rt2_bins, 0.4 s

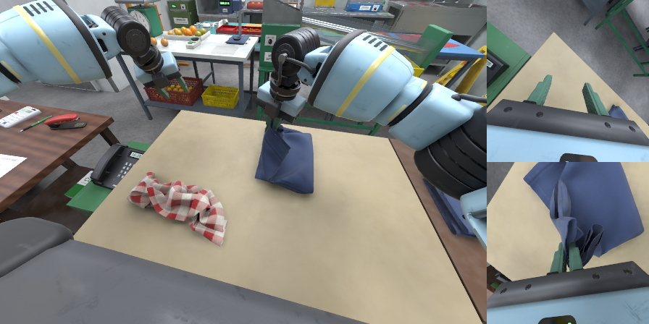R 607 22 134, 9 11 -99, -41 -90 -13, 7. L 690 366 173, 49 1 -87, 42 -88 23, 60. Base. Camera 209 17 443, 63 14 -77, 22 -98 0

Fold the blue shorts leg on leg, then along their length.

0 129 147 99 122 128 158 245 128 128 128 128 128 128 116 128 128 128
